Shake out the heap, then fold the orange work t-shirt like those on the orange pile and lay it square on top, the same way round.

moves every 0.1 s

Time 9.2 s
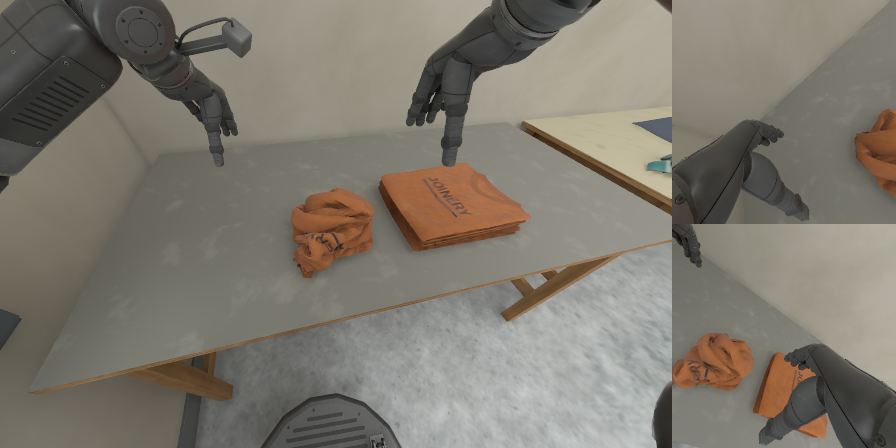C548 R532537324500600500488500599096t515488623i521606624m504606625r487607622l472604602e606519282 L446554349500600500512500401096t515512623i521394624m504394625r487393622l472396602e394541280 E492538

R500499499 L500499499
R494502498t500506501i500494501m500494500r500494500l500496502
R486506496500499500500t500511501i500489501m500488500r500488500l500491504
R475513493500498500500t500511501i500488501m500488500r500488500
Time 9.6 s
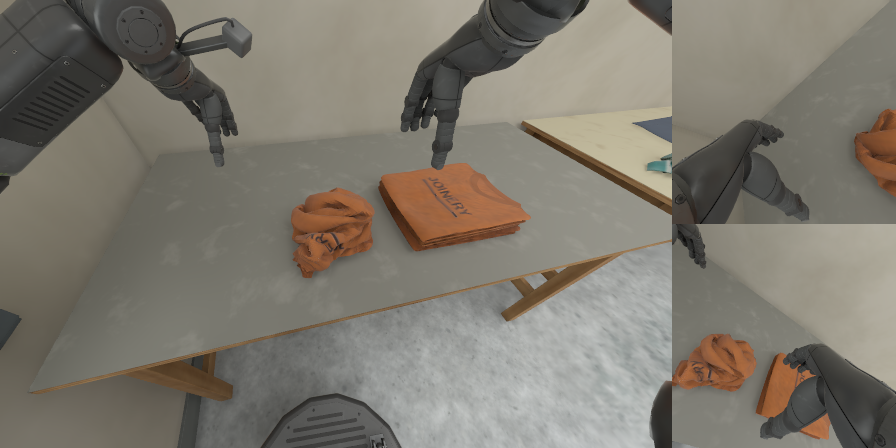C548 R529538324500600500487500599087t515496624i521597626m504598625r487598622l472598605e605519283 L446554349500600500512500401096t515512623i521394624m504394625r487393622l472396602e394541280 E492538

R466519492500497500500t500512500i500488500m500488500r500488500
R460524491500497500500t500504501i500498500m500499500r500494500l501495502
R460526491501496500500t500515501i500493501m500496500r500494500l501494503
R462529490500496500500t500503500i500497500m500496500r500497500
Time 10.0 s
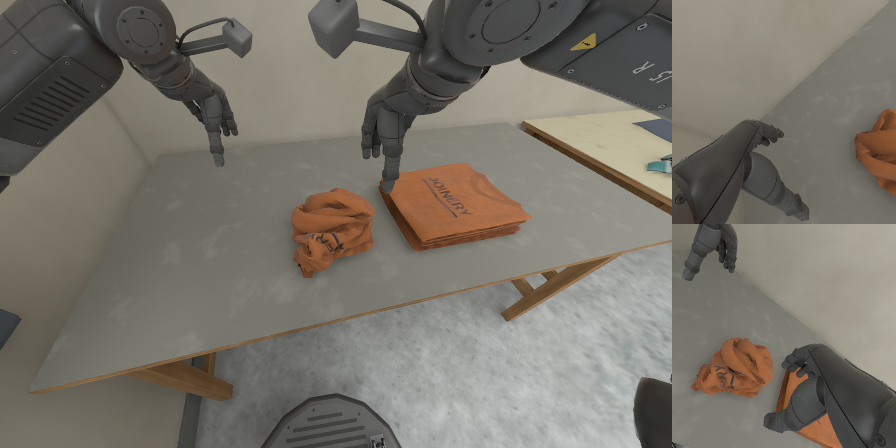C548 R513549320500600500482500598068t515508625i521589626m504592625r488589622l473592608e596519289 L446554349500600500513500401096t515512623i521394624m504394625r487393622l472396602e395541280 E492538

R463530491500496500500t500509500i500495500m500496500r500498500e474500516
R464532491500497500500t501516498i500491499m500495499
R465533492501497501500t500498500i500501500m500499500
R467534492500496501500t500493499
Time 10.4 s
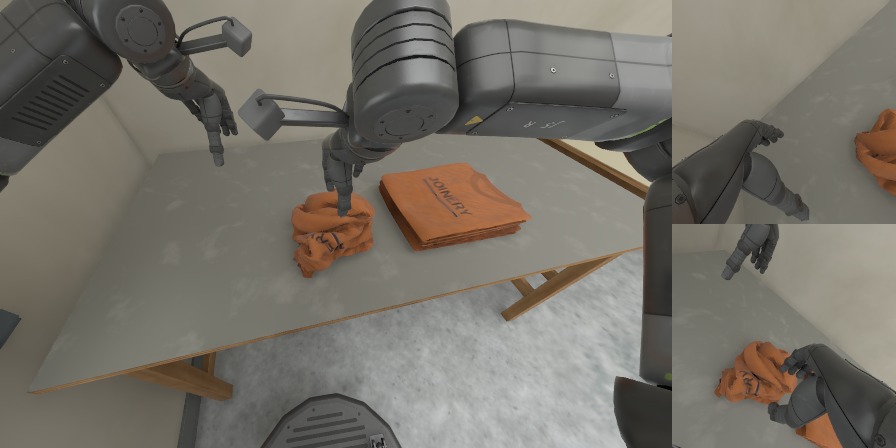C548 R499562317500600500477500597055t515515625i521584626m504587625r488588622l473590609e585519296 L446554349500600500513500401096t515512623i521394624m504394625r487393622l472396602e395541280 E492538

R469535492500496500500i500505500
R471536493500496500500
R473538493500496500500t500498500
R477534494500497501500
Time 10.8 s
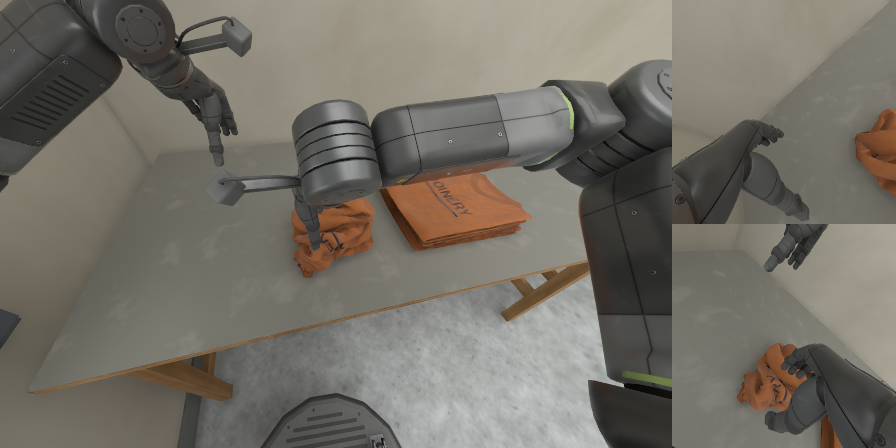C548 R487578315501600500472500596066t515506624i521587626m504588625r488588622l473590609e574525303 L446554349500600500512500401096t515512623i521394624m504394625r487393622l472396602e395541279 E492538

R484527495501498501500
R491516497
R497507498500499500500
hold
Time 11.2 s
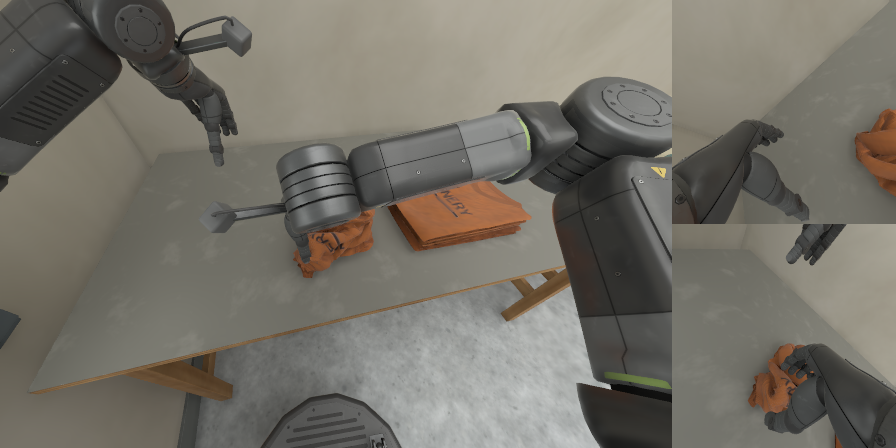C548 R483584314500600500470500595066t515506624i521587626m504588625r488588622l473590609e569529305 L446554349500600500512500401096t515512623i521394624m504394625r487393622l472396602e395541279 E492538

hold
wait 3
R501498499
R502498499
hold
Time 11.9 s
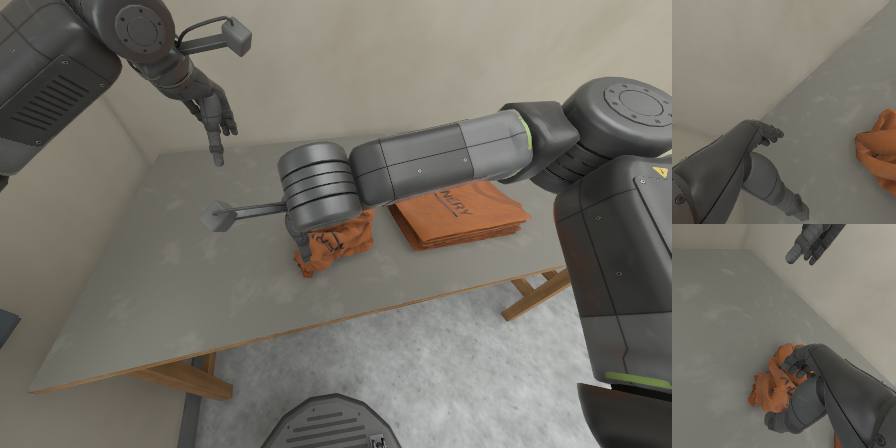C548 R484584314500600500470500595066t515506624i521587626m504588625r488588622l473590609e569529305 L446554349500600500513500401096t515512623i521394624m504394625r487393622l472396602e395541279 E492538

hold
hold
R498505501500498500500
R495512503500495500500
R493521505500491500500
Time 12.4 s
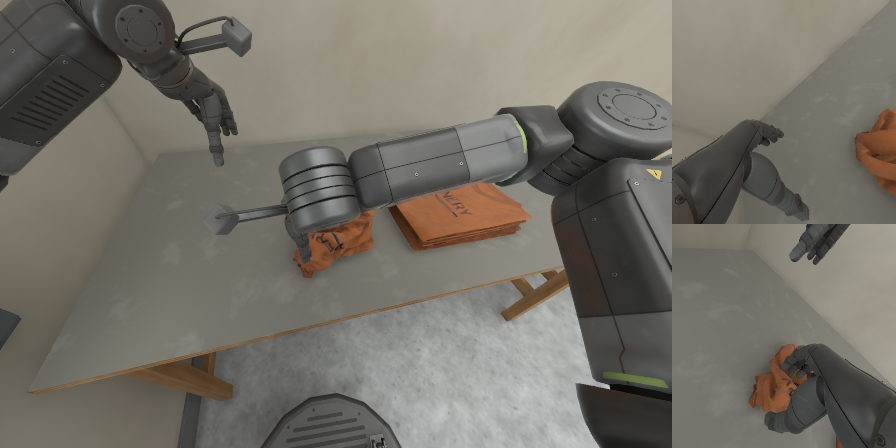C548 R483586315500600500467500594066t515506624i521587626m504588625r488588622l473590609e569530306 L446554349500600500512500401096t515512623i521394624m504394625r487393622l472396602e395541280 E492538

R493527506500489500500
R495531504500490501500
R498532502500492501500
R500533500501495500500
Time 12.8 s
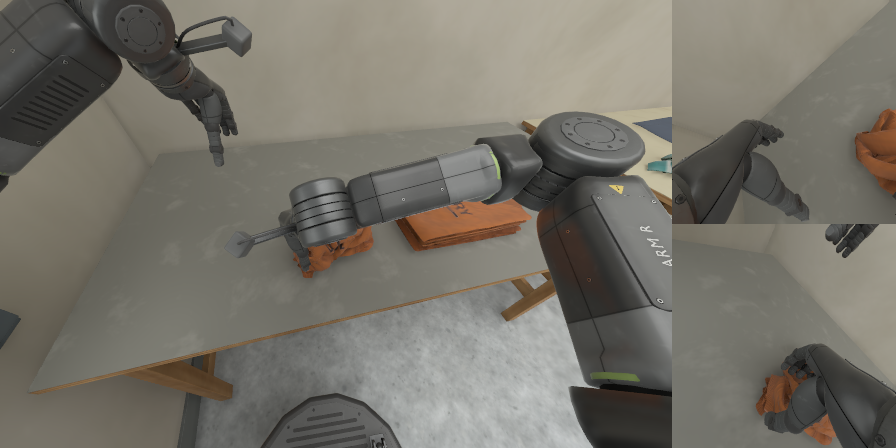C548 R480598317500600500454500589066t515506624i521587626m504588625r488588622l473590609e570539307 L446554349500600500512500401096t515512623i521394624m504394625r487393622l472396602e395541279 E492538

R500532500501497500500
R500526499500498500500
R501519499
R501510499500499500500
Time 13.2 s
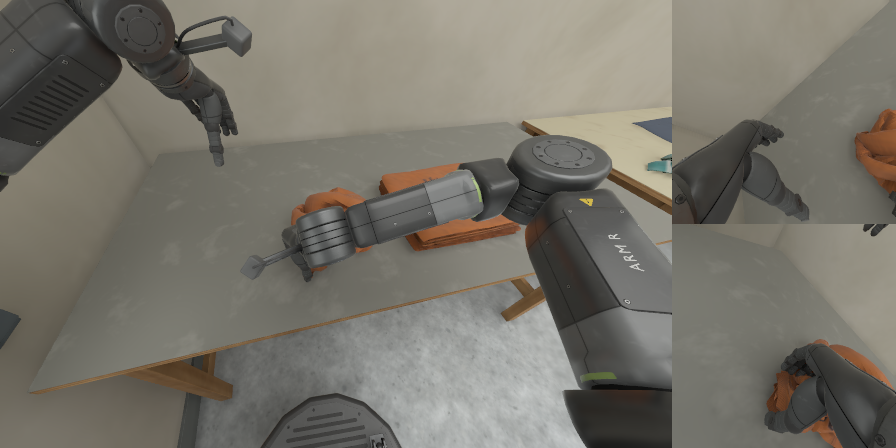C548 R480609317500600500452500587066t515506624i521587626m504588625r488588622l473590609e569545308 L446554349500600500512500401096t515512623i521394624m504394625r487393622l472396602e395541279 E492538

hold
hold
R501500499
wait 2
Rt500504500i500497500m500496500r500497500l500498500
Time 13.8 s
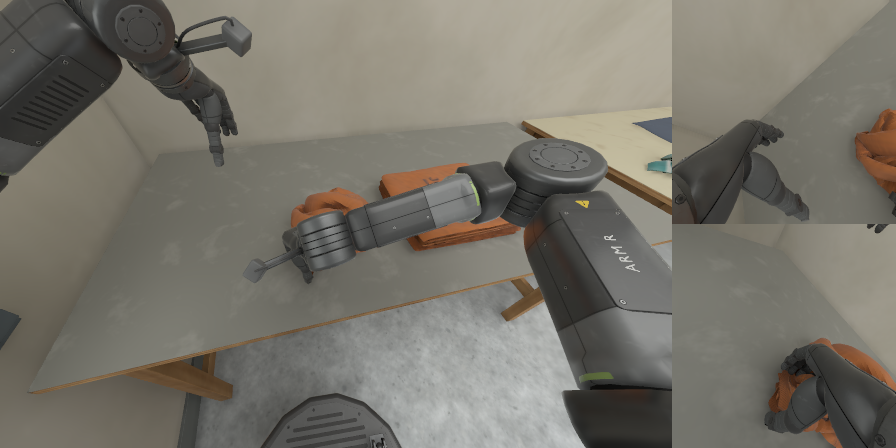C548 R480610317500600500451500587066t515506624i521587626m504588625r488588622l473590609e569546309 L446554349500600500513500401096t515512623i521394624m504394625r487393622l472396602e395541279 E492538

Rt500505500i500496500m500495500r500495500l500496500
Rt500505500i500496500m500495500r500495500l500496500
Rt500505500i500496500m500495500r500495500l500496500
Rt500504500i500495500m500495500r500495500l500495500
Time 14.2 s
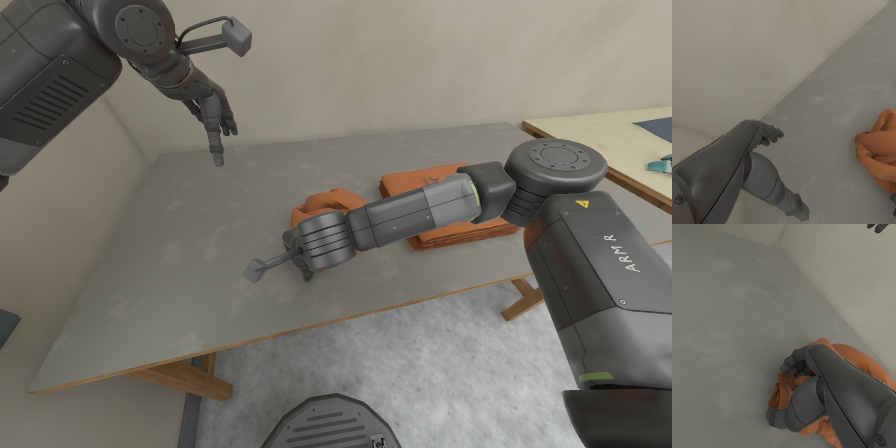C548 R480610317500600500451500587055t515512624i521582626m504582625r488582621l473584609e569546309 L446554349500600500513500401096t515512623i521394624m504394625r487393622l472396602e395541279 E492538

Rt500504500i500495500m500495500r500495500
Rt500504500i500495500m500495500r500495500l500496500
Rt500504500i500495500m500495500r500495500l500496500
Rt500504500i500495500m500495500r500495500l500496500
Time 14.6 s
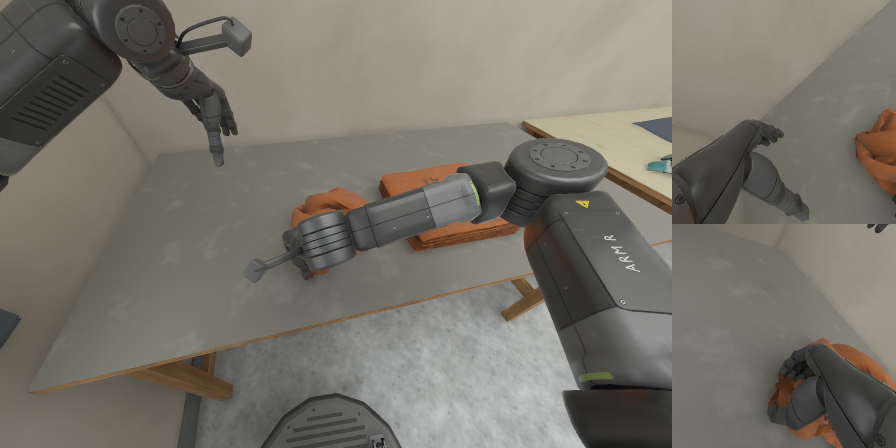C548 R480610317500600500451500587044t515516624i521576626m504576625r488577621l473578609e569546309 L446554349500600500512500401096t515512623i521394624m504394625r487393622l472396602e395541279 E492538

Rt500504500i500494500m500495500r500495500l500496500
Rt500504500i500494500m500495500r500495500l500496500
Rt500504500i500494500m500495500r500495500l500496500
Rt500504500i500494500m500495500r500495500l500496500
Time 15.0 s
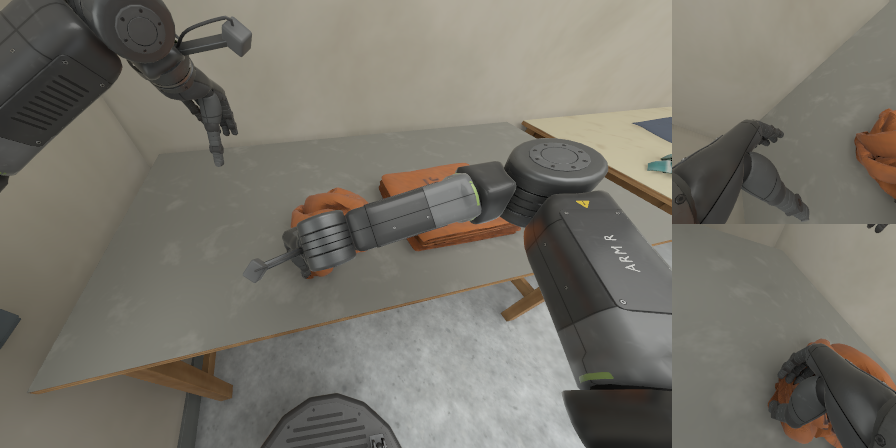C548 R480610317500600500451500587033t515521624i521569626m504569625r488572621l473574609e569546309 L446554349500600500512500401096t515512623i521394624m504394625r487393622l472396602e395541279 E492538

Rt500504500i500494500m500495500r500495500l500495500
Rt500504500i500494500m500495500r500495500l500495500
Rt500505500i500494500m500496500r500495500l500495500
Rt499505500i500494500m500496500r500495500l500495500
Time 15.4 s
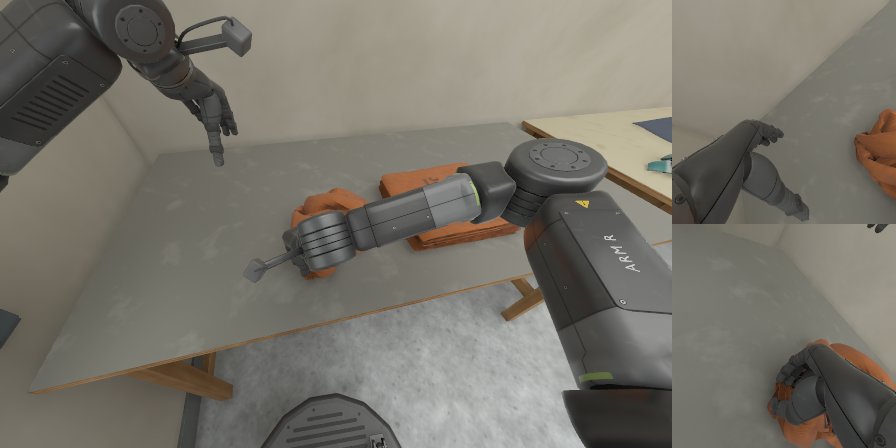C548 R480610317500600500451500587021t516526624i521561626m504563625r487566622l473568609e569546309 L446554349500600500512500401096t515512623i521394624m504394625r487393622l472396602e395541279 E492538

Rt499505500i500494500m500496500r500495500l500495500
Rt500505500i500494500m500496501r500495500l500495500
Rt500505500i500494500m500496501r500495500l500495500
Rt500505500i500493499m500495500r500495500l500495500
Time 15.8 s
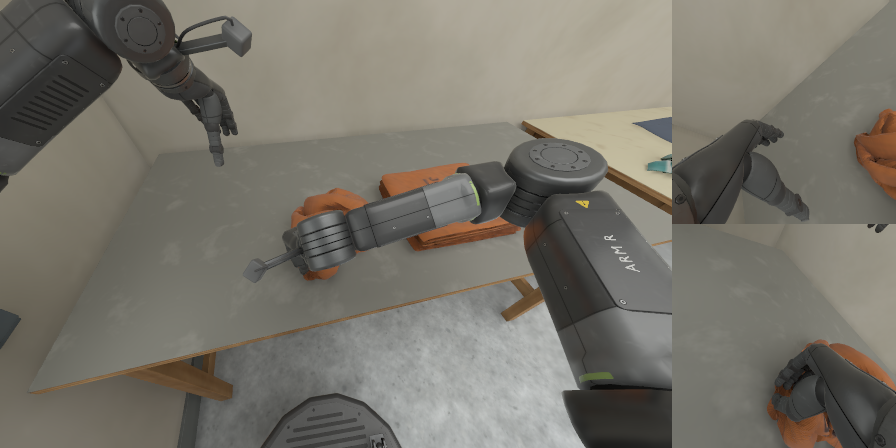C548 R480610317500600500451500587009t515532624i521554626m504558626r487562622l473562609e569546308 L446554349500600500512500401096t515512623i521394624m504394625r487393622l472396602e395541279 E492538

Rt500505500i500493499m500494500r500494500l500495500
Rt500505500i500494499m500494500r500494500l500495500
Rt500505500i500496499m500495500r500494500l500495500
Rt500505500m500494500r500494500l500495500
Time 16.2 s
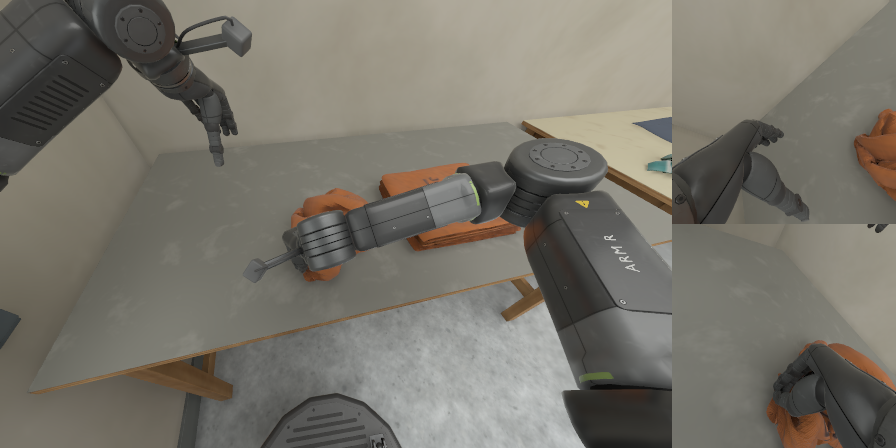C548 R480610317500600500451500587000t515537625i521548625m504551626r487555622l472556609e569546308 L446554349500600500512500401096t515512623i521394624m504394625r487393622l472396602e395541279 E492538

Rt500506500m500494500r500494499l500495500
Rt500507500r500494499l500494500
Rt500508499r500494500
Rt500508499
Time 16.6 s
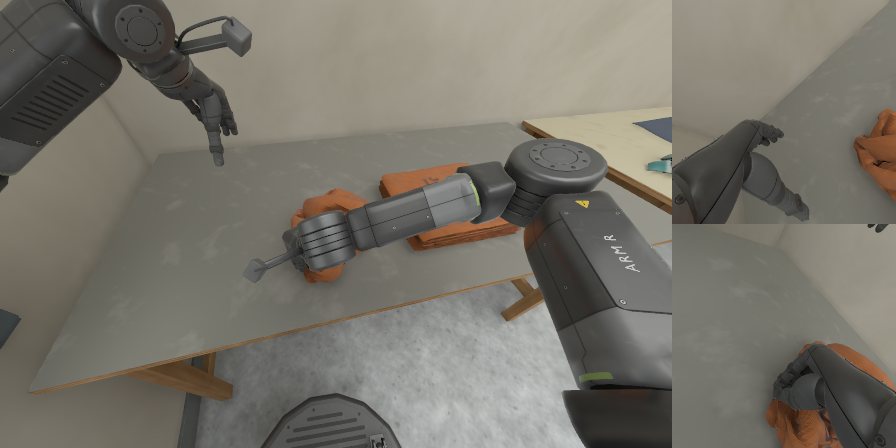C548 R480610317500600500451500587000t515540626i521550626m504547626r487549622l472549610e569546308 L446554349500600500512500401096t515512623i521394624m504394625r487393622l472396602e395541279 E492538

Rt501510496i499495498m500497498
Rt502521491i499489495m500494496
Rt504531485i498483493m501491495
Rt504531484i498483492m501491495
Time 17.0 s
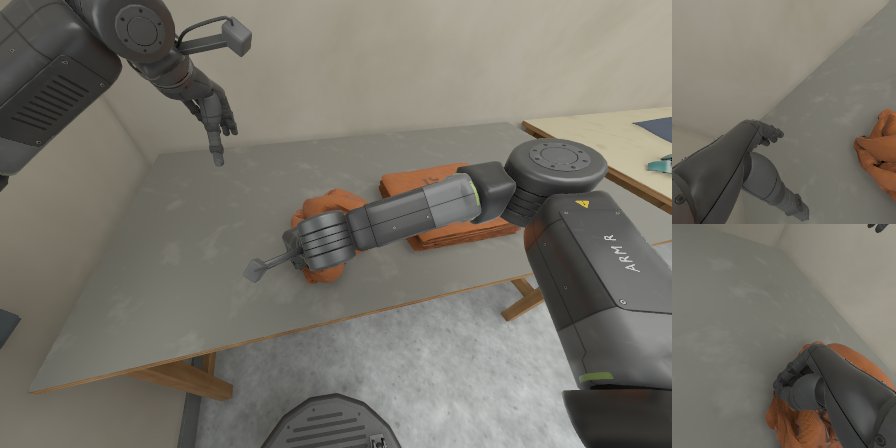C548 R480610317500600500451500587000t515544624i522551626m505547626r487547622l472549609e569546308 L446554349500600500512500401096t515512623i521394624m504394625r487393622l472396602e395541279 E492538

Rt504529485m501492495
hold
hold
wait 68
R501494500501500501500e501494499
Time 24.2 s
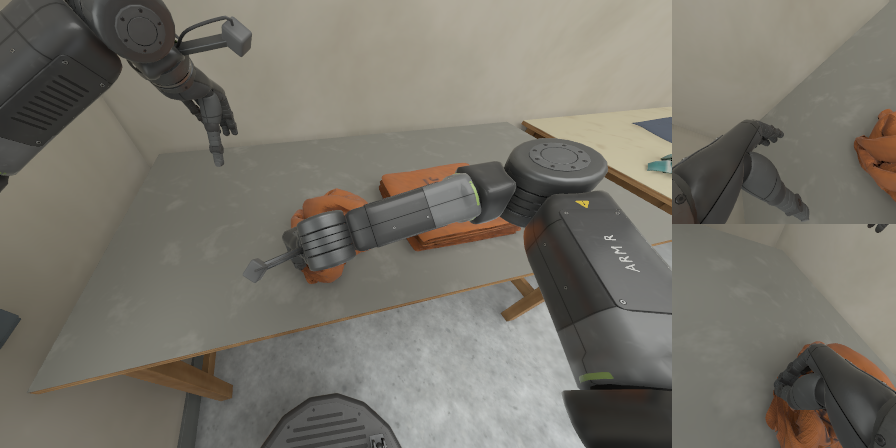C548 R480610317500600500451500587000t516545624i521552626m507547626r487547622l472549609e569546308 L446554349500600500512500401096t515512623i521394624m504394625r487393622l472396602e395541279 E492538

R501487501
R501478503502501501500
R501472504502502501500
R501468505503502502500
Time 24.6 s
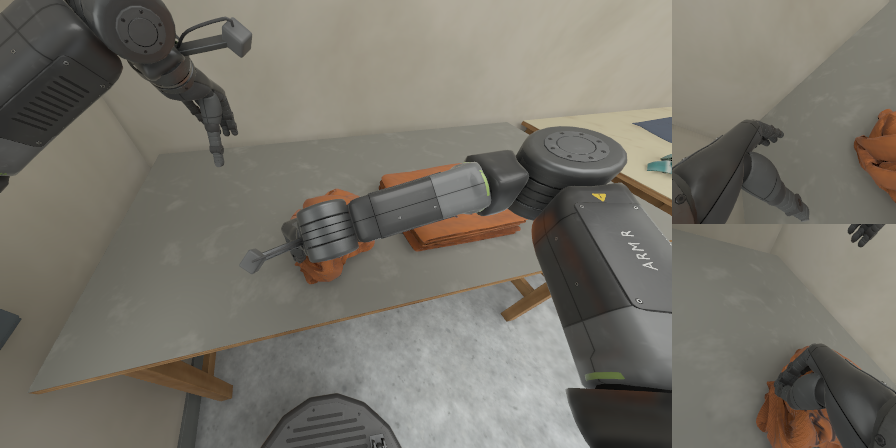C548 R480603319499600503452497588000t516545624i521552626m507547626r487547622l472549609e570541308 L446554349500600500512500401096t515512623i521394624m504394625r487393622l472396602e395541279 E492538

R501469505503501502500
R501469505503501502500
R502470505
R501475504502501501500
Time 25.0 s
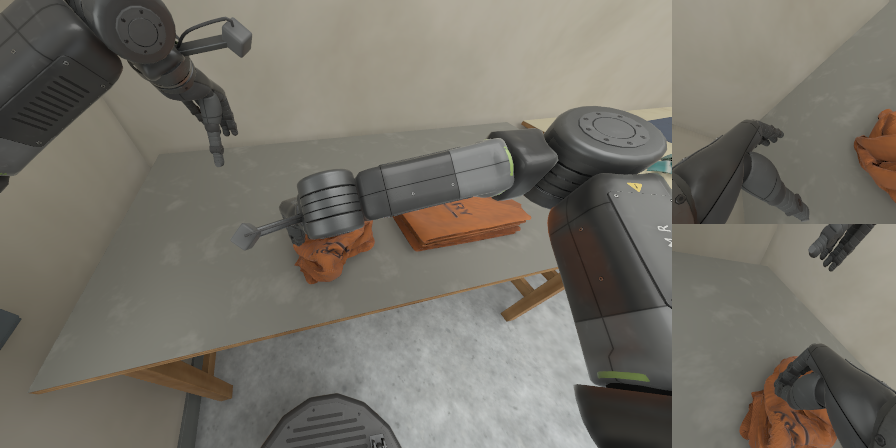C548 R481591321497600506454493588000t516545624i521552626m507547626r487547622l472549609e572535306 L446554349500600500512500401096t515512623i521394624m504394625r487393622l472396602e395541279 E492538

R501482502502501501500t499505498i500495498m496502499r500504499l500504500
R500490500t499502499i500497499m496503500
R501495500t499499499i501499499m496504500
Ri500498499
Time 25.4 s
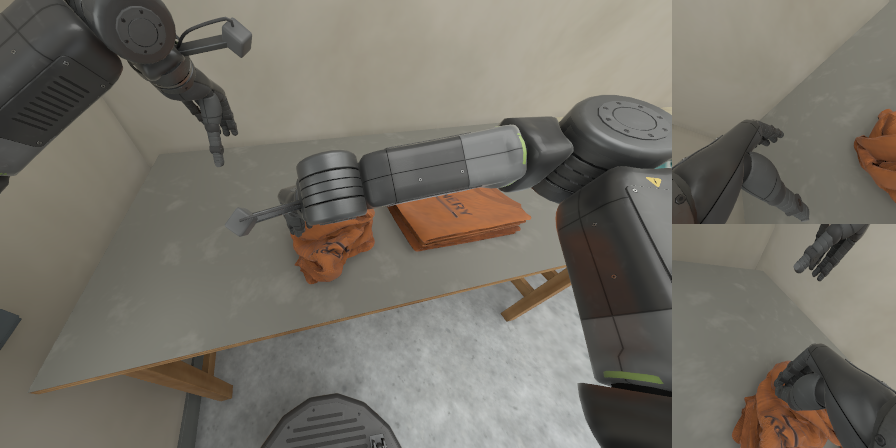C548 R481586322496600508454491589000t515544624i521553626m504550625r487550621l472552609e573533305 L446554349500600500513500401096t515512623i521394624m504394625r487393622l472396602e395541279 E492538

Rt500501499m500501500
Rt500503499i500497499
R501500498t501500500i500501501m500502501r500503501l499503501
R501500498500502500500t500485502i501515503m500511502r500513502l498513502
R503501497499504500500t501471502i501530502m499529502r500531501l499529501
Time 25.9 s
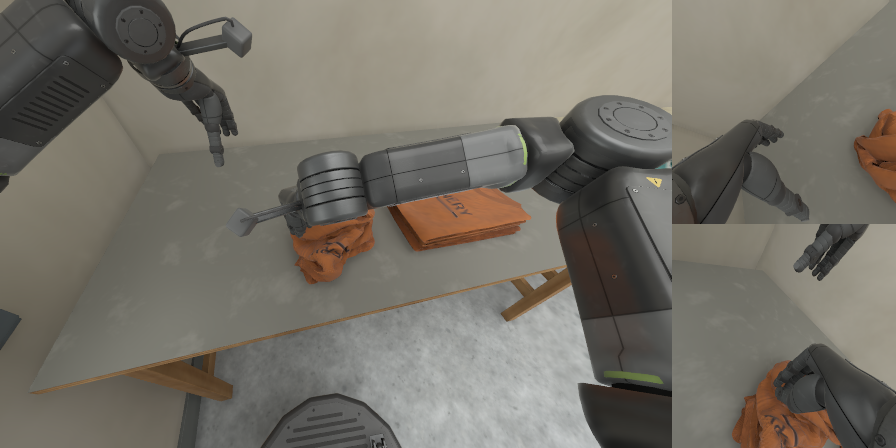C548 R481586322496600508455491589000t515540624i522556627m503554626r487554622l471557610e573533305 L446554349500600500512500401096t515512623i521394624m504394625r487393622l472396602e395541279 E492538

R504502496499506500500t500466500i499529499m501530500r500533500l501530499
R504503496499506499500t500475499i499523498m501521499l501520499
R504503496499506499500i499513497m501512498l502509498
R504503496498507499500i500507498m500506499l501505499
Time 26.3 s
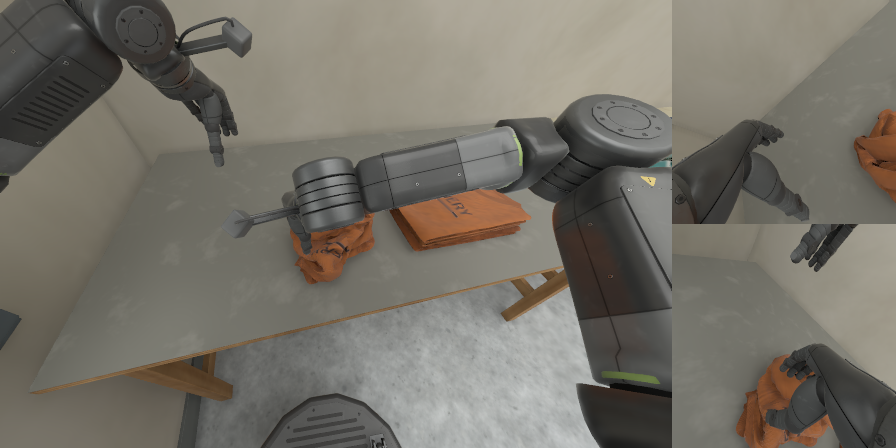C548 R482588321497600507463493592062t515507624i521585627m504583626r487587622l471587610e571533306 L446554349500600500512500401096t515512623i521394624m504394625r487393622l472396602e395541279 E492538

R505503495498507500500t500499500i500502499m500504499l501503499
R504503496499507500500
R505502496499507500500
R504502496498507499500
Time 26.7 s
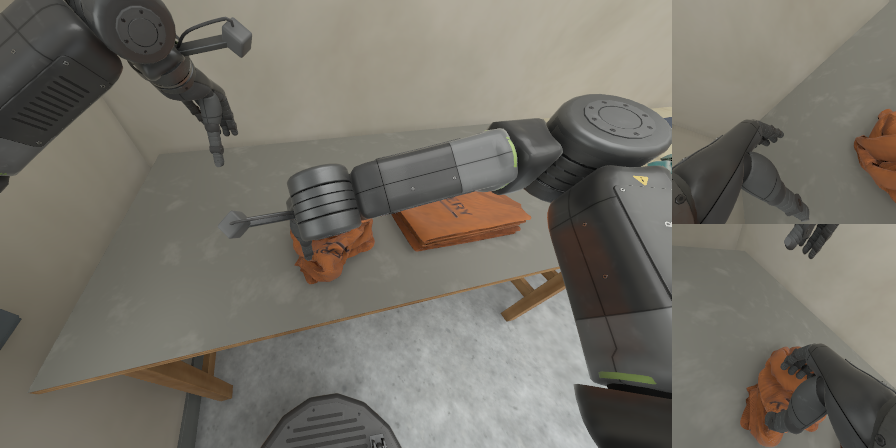C548 R484589319498600505472495596066t514506624i521587626m504587625r487587622l472589609e570533306 L446554349500600500512500401096t515512623i521394624m504394625r487393622l472396602e395541279 E492538

R504503495498507499500
R504503495499506499500
R505503495499506500500
R505502496499507500500
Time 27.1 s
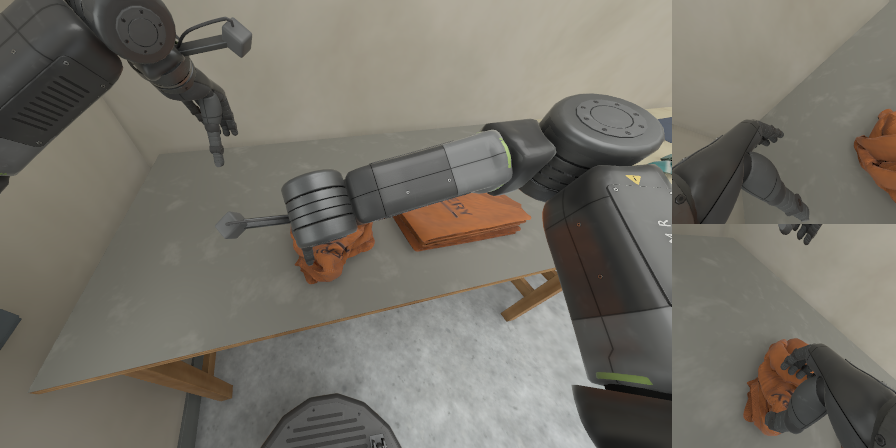C548 R486591318499600502481497598066t514506624i521587626m504587625r487587622l472589609e568533306 L446554349500600500512500401096t515512623i521394624m504394625r487393622l472396602e395541279 E492538

R505503496498507500500
R504503496498506499500
R503502497499505499500
hold
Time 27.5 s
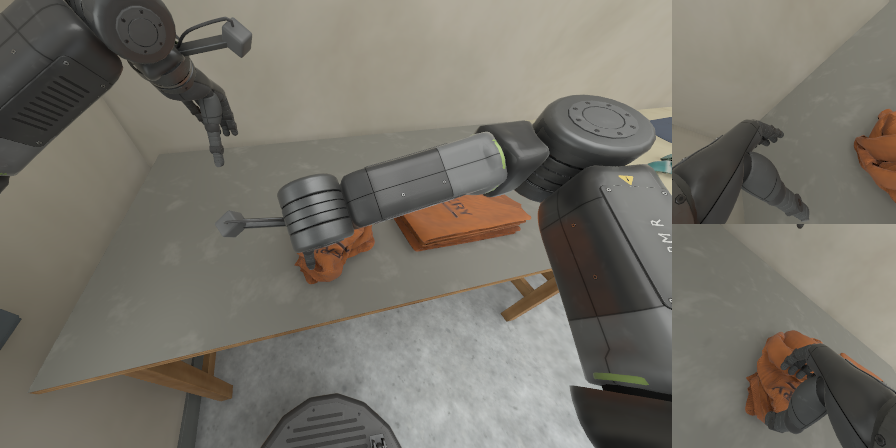C548 R487592316500600500490500599066t514506624i521587626m504587625r487587622l472589609e567533307 L446554349500600500512500401096t515512623i521394624m504394625r487393622l472396602e395541279 E492538

R501500498500501500500
R501499499
R501499499
hold
R501500499
R501504499
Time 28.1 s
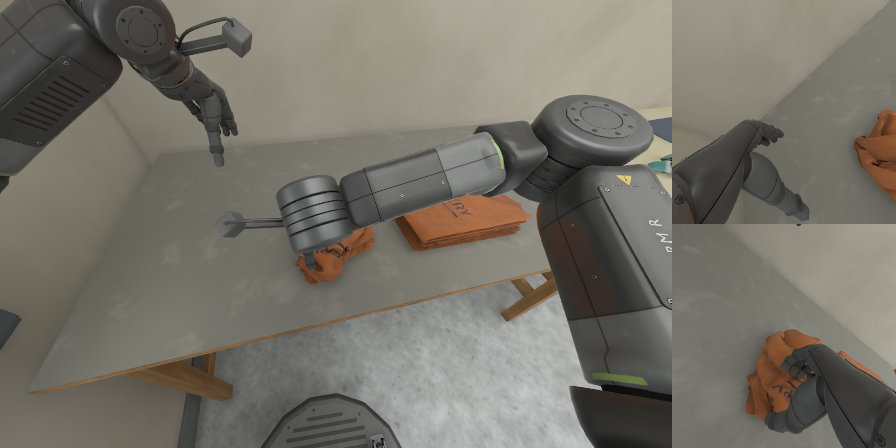C548 R487593316500600500491500600066t514506624i521587626m504587625r487587622l472589609e567533307 L446554349500600500512500401096t515512623i521394624m504394625r487393622l472396602e395541279 E492538

R501509499500501500500
R501516498
R500521498500502500500
R500524499
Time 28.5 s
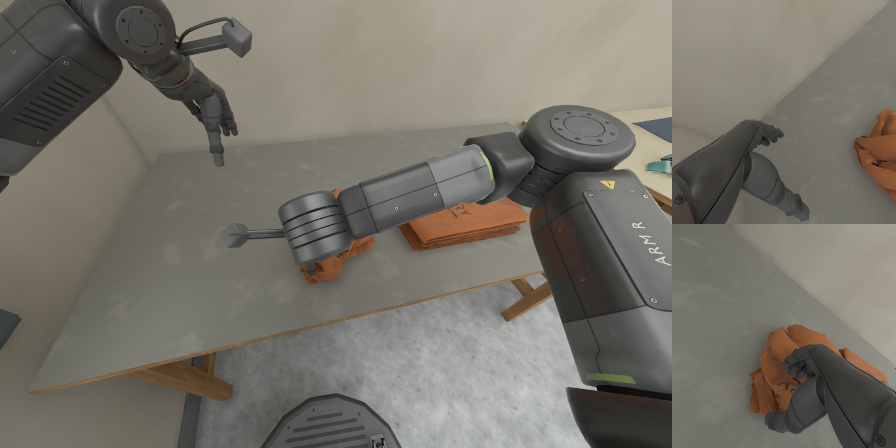C548 R487599316500600500492500600066t514506624i521587626m504587625r487587622l472589609e565537308 L446554349500600500512500401096t515512623i521394624m504394625r487393622l472396602e395541279 E492538

R501525499500502500500
R501524499500502500500
R501523498500502500500
R500519498
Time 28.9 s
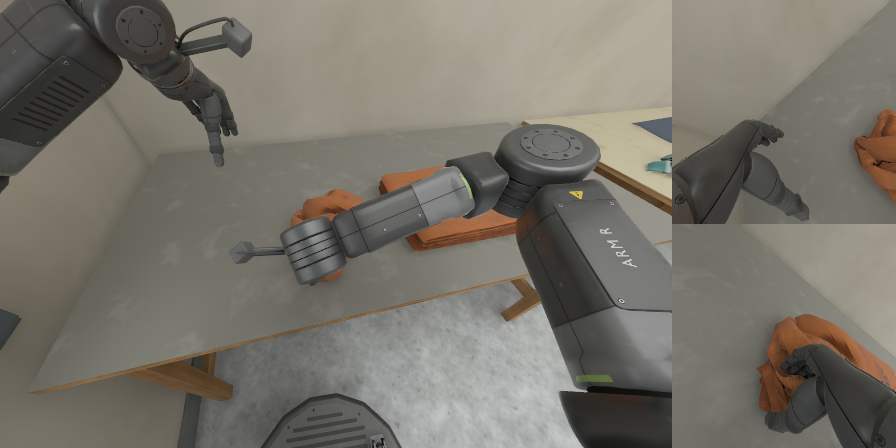C548 R487609316500600500495500600066t514506624i521587626m504587625r487587622l472589609e563542309 L446554349500600500512500401096t515512623i521394624m504394625r487393622l472396602e395541279 E492538

R501514499500501501500
R501508499i499500499r501501499
hold
hold
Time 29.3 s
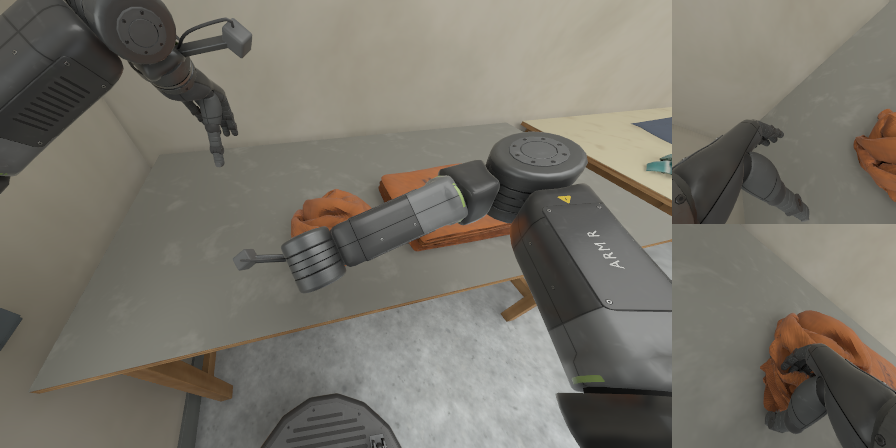C548 R487612316500600502496498600065t514506624i521587625m503586624r488588621l472589609e563545310 L446554349500600500513500401096t515512623i521394624m504394625r487393622l472396602e395541280 E492538

Ri500501500m501502501
Rm501502502
R501505498498500500500
Rr500500501
Rt501505500i500494500m501495501r500494501l500496500
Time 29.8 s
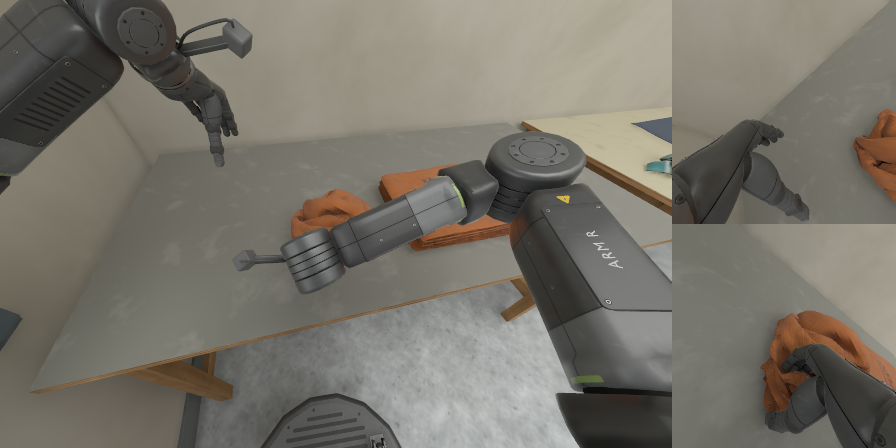C548 R487612316500600502496498600065t514506624i521587625m504586624r488588621l472589609e562544310 L446554349500600500512500401096t515512623i521394624m504394625r487393622l472396602e395541280 E492538

hold
Ri500494500
Rt500504500i500494500m500495501r500495500l500496500
Rt500504500r500495500l500495500
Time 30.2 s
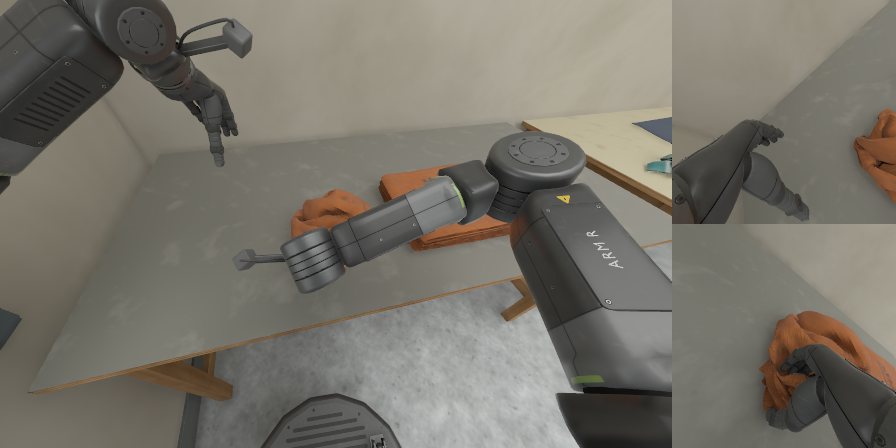C548 R487612317500600502496498600056t515511624i521582625m504583624r488583622l472585609e562544310 L446554349500600500512500401096t515512623i521394624m504394625r487393622l472396602e395541280 E492538

Rt500504500i500495500
Rt500504500i500495500m500496501r500495500l500496500
Rt500504500i500495500r500495500l500496500
Rt500504500i500495500m501496501r500495500l500495500
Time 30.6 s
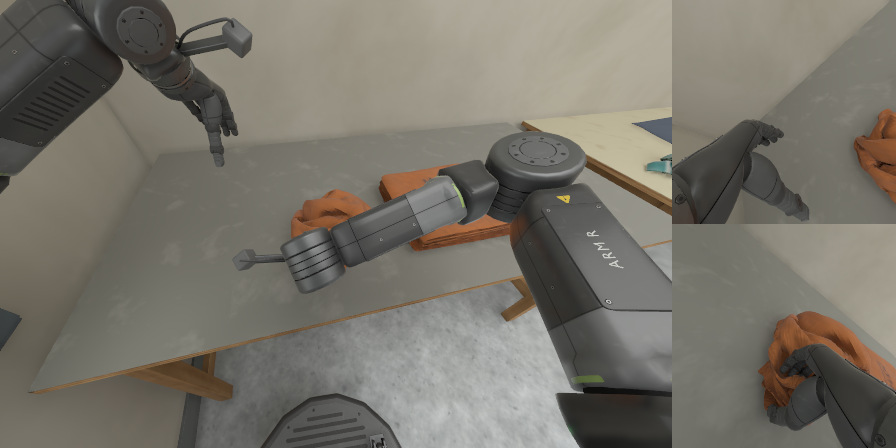C548 R487611317500600502496498600049t515516624i521579625m503580624r488578622l472579609e562544310 L446554349500600500512500401096t515512623i521394624m504394625r487393622l472396602e395541280 E492538

Rt500504500i500495500m501496501r500494499l500496500
Rt500504500i500495500r500494499l500495500
Rt500504500i500495500m500496501r500494500l500495500
Rt500504500i500495500l500495500
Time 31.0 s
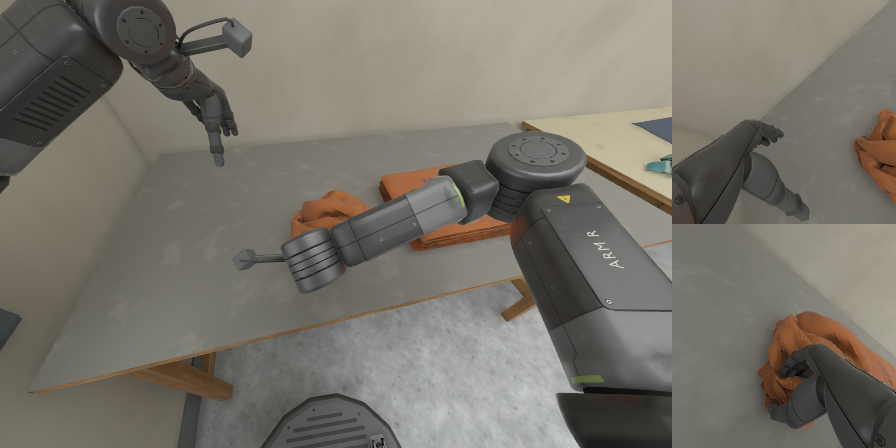C548 R487611317500600502496498600042t515519625i521576625m504577624r488573622l472573609e563544310 L446554349500600500512500401096t515512623i521394624m504394625r487393622l472396602e395541280 E492538

Rt500505500i500495500m500497501r500495500l500495500
Rt499505500i500495500m500497501r500494500l500495500
Rt499505500i499494500m500497501r500494499l500495500
Rt499505500i499494500m500497501r500494499l500494500
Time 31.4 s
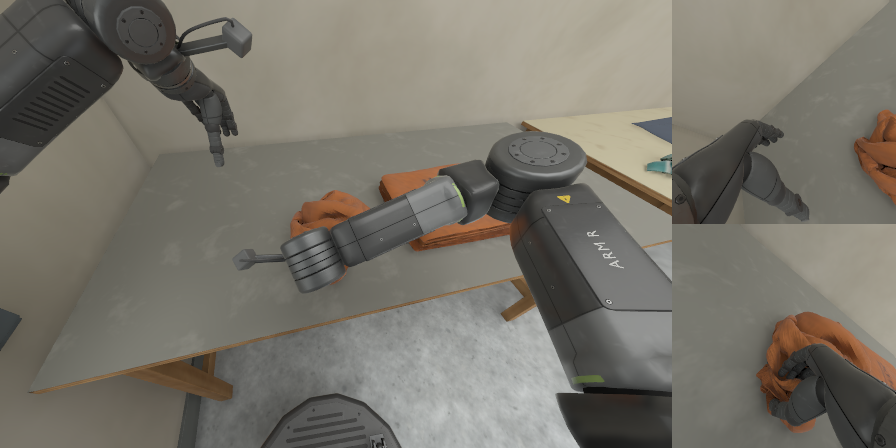C548 R487611317500600502496498600034t515523625i521572626m504573624r488569622l472567609e563544310 L446554349500600500512500401096t515512623i521394624m504394625r487393622l472396602e395541280 E492538

Rt500506500i500494500m500497502r500494499l500494500
Rt500506499i500493499m500497501l500494500
Rt500506499i500492499m500497501r500495500l500494500
Rt500506499m500497501r500495500l501494500
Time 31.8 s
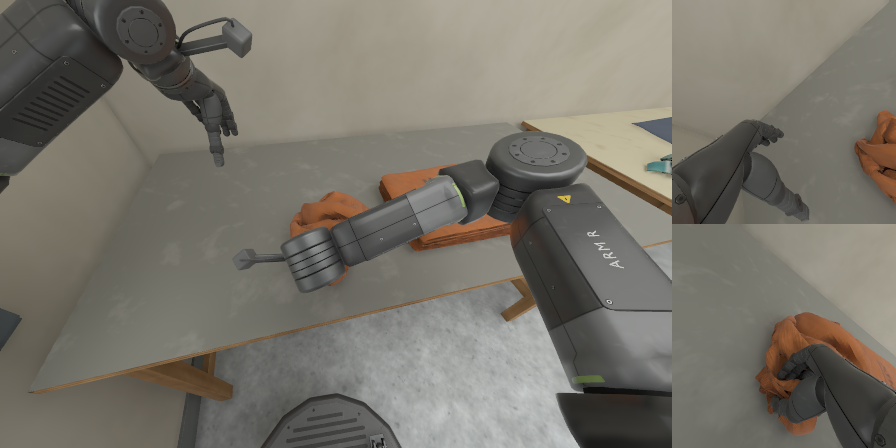C548 R487611317500600502496498600026t515528625i521568626m503569624r488565622l472561610e563544310 L446554349500600500512500401096t515512623i521394624m504394625r487393622l472396602e395541280 E492538

Rt500505500i500494500m501497501r500495500l501494500
Ri500499500m501497501r500494500l501494500
Rt500506499m500497501r500494500l500494499
Rt500507499m500497501r500493499l500494499
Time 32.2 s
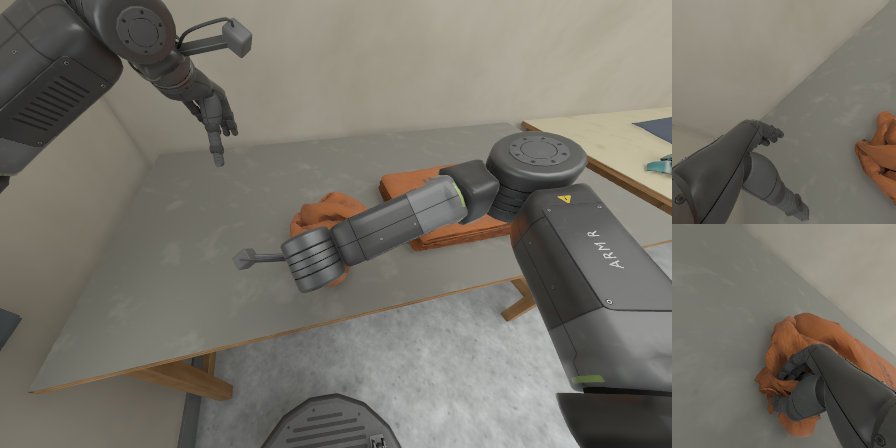C548 R487611317500600502496498600021t515530625i521567626m504566624r488561623l472554610e563544310 L446554349500600500512500401096t515512623i521394624m504394625r487393622l472396602e395541280 E492538

Rt500507499m500497501r500493499l500495499
Rt500502500m500497501r500493499
Rm500497501r500493499
Rm500497501r500498499l500499500
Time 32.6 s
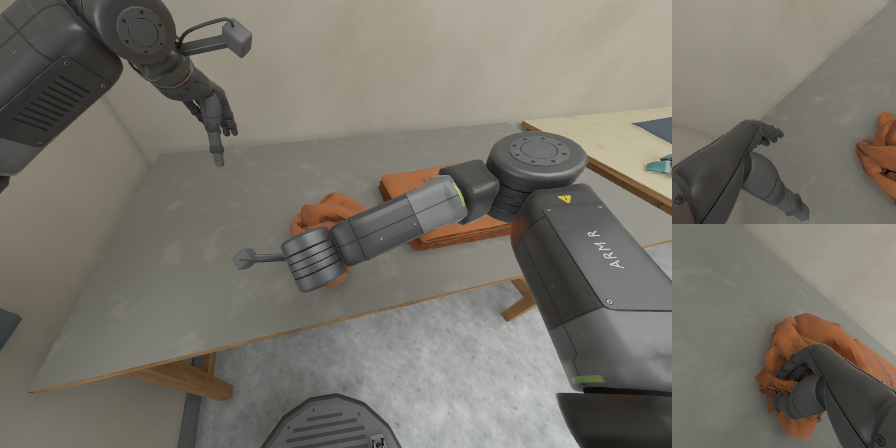C548 R487611316500600502496498600019t515531625i521567626m504562624r487556623l472550609e563544310 L446554349500600500512500401096t515512623i521394624m504394625r487393622l472396602e395541280 E492538

Rm500497501
Rt500505499i500498500m500501501r501504499l500502500
Rt501516495i500493498m501498499l500511500
Rt502527490i499487496m501495498r500502500
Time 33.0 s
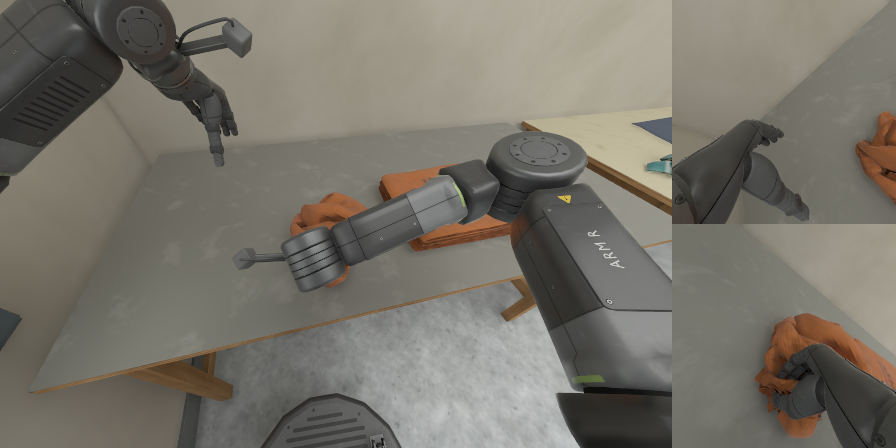C548 R487611316500600502496498600013t516535624i521565625m504562624r488558621l472555609e563544310 L446554349500600500512500401096t515512623i521394624m504394625r487393622l472396602e395541280 E492538

Rt503532486i499483494m501493497r500497499
Rm500494498
Rt502519491m500495499
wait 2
R502495500499499500500 L498498498501500500500
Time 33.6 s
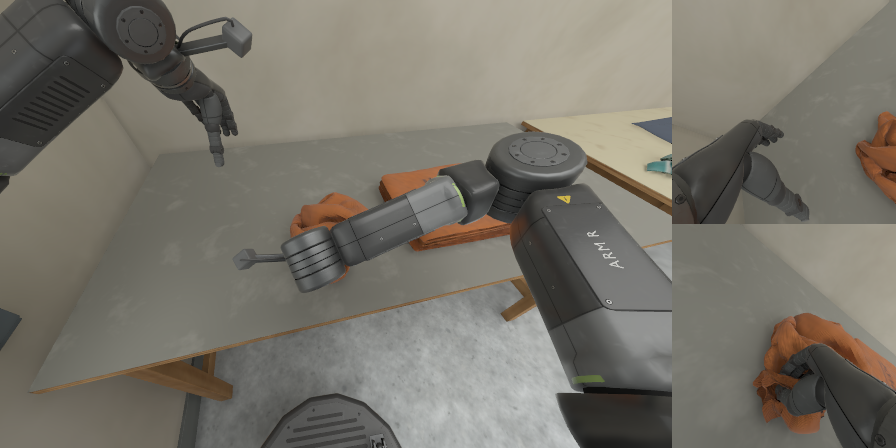C548 R487612316500600501496499600001t516545621i521562624m504560623r487557621l472560609e563545310 L446554349500600500512500401096t515512623i521394624m504394625r487393622l472396602e395541280 E492538

R502484503500499500500 L496498496502501500500
R502470507501498500500 L493497495503502500500
R502458511503497500500t502519491r500498499l500499500 L491496493503502501500
R502452513503497500500m500494498 L490495492503502501500
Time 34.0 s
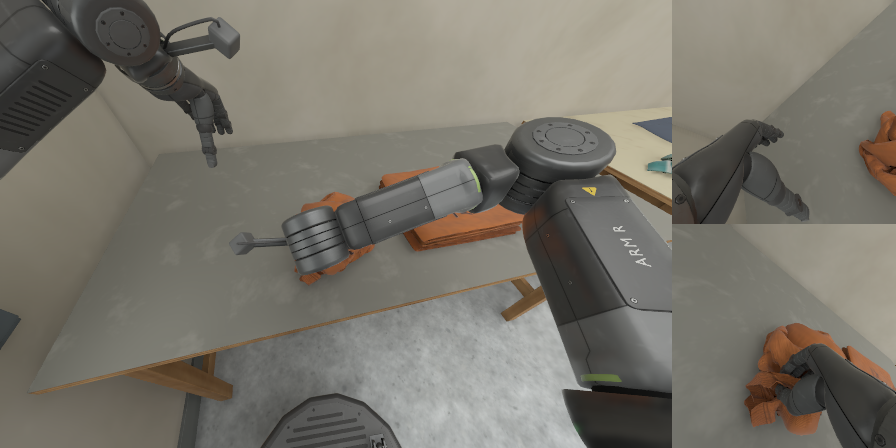C548 R488601319500600503493497600001t516545621i521562624m504560624r488556621l472560609e566538308 L444553347500600503511503401096t515512623i521394624m504394625r487393622l472396602e391542277 E492538

R502452514503497501500 L490495492503502500500
R501453514503497501500e511473491 L490496493503502500500
R500454514504496500500e507475491 L491496493504502500500
R499454514506496500500 L492494493505502501500
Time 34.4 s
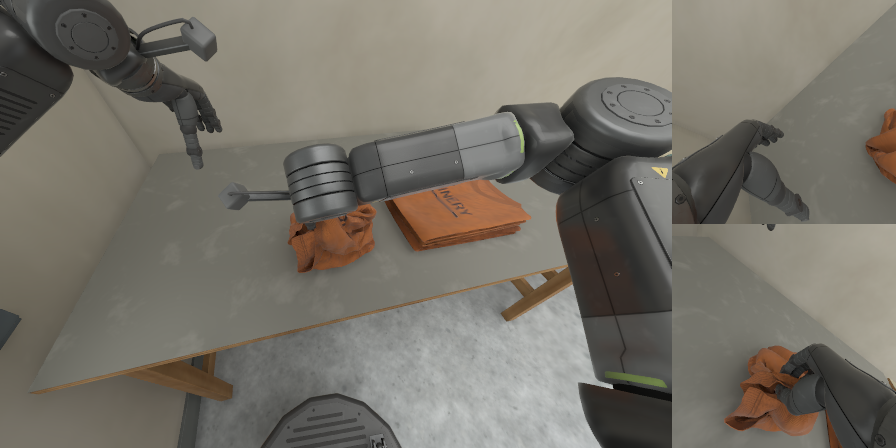C548 R488582325499600508488492599001t516545621i521563625m504560624r487556620l472560609e570528305 L439552345500600508508508401096t515512623i521394624m504394625r487393622l472396602e387543273 E492538

R499454515507496502500 L491493492506503500500
R499455516508496502500 L491494491506504500500
R499454516509496502500 L491494491506504500500
R499455516509496502500 L492493492506504500500
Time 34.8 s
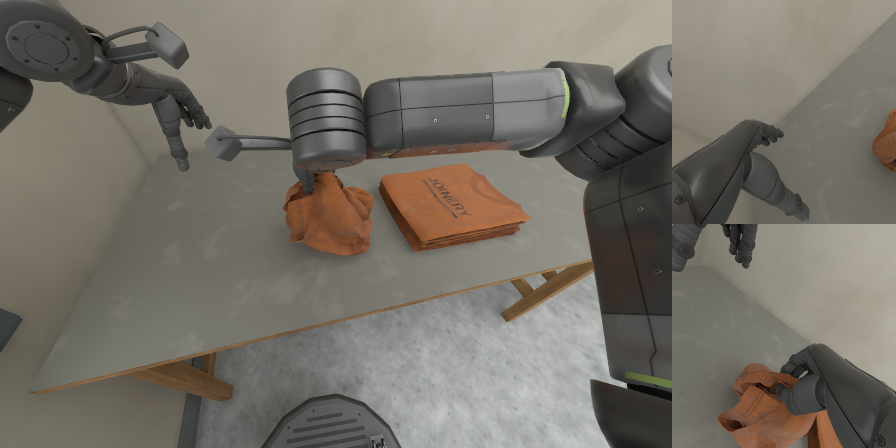C548 R487564333496598518483481597001t516545621i521563625m504560624r487556620l472560609e573521302 L435550343500599517503517401096t515512623i521394624m504394625r487393622l472396602e381545268 E492538

R499455517509495502500 L492492491507504500500
R499455517509495502500 L492492491507504500500
R499455517509496502500 L493491491507504500500
R499455516509496502500 L493492491506504500500
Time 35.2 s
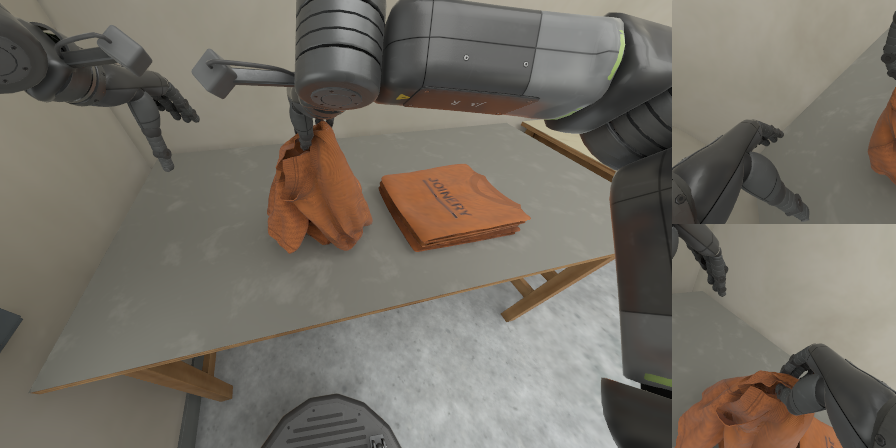C548 R486546340492595530477469592001t516546621i521563625m504560624r487556620l472560609e575516299 L432547340501596526497526404096t515512623i521394624m504394625r487393622l472396602e376547262 E492538

R499454515510496503500 L494492491506504500500
R500454513510495503500i499485495 L495493492507504500500
R501502498499500500500 L501499499500500500500
R501521492
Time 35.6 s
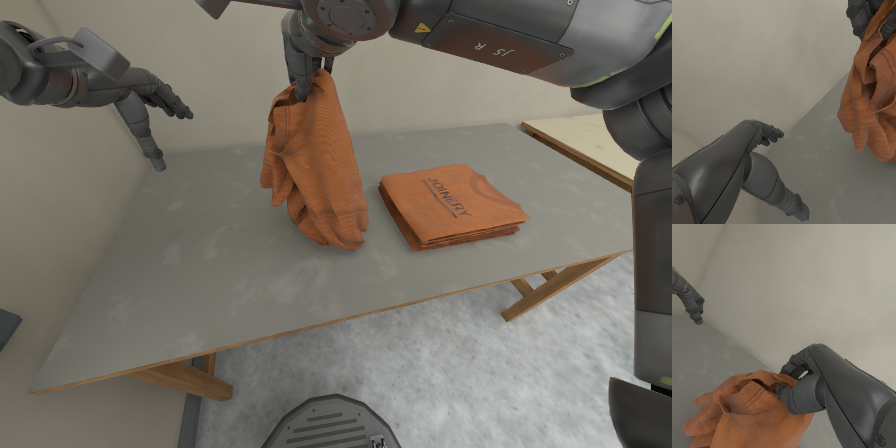C548 R485533345488592538474461588001t516546621i520563625m504560624r487555620l472560609e575514297 L431546339502595530495530405096t515512623i521394624m504394625r487393622l472396602e374547259 E492538

hold
Rt502519491l500499500
hold
Rm501493498
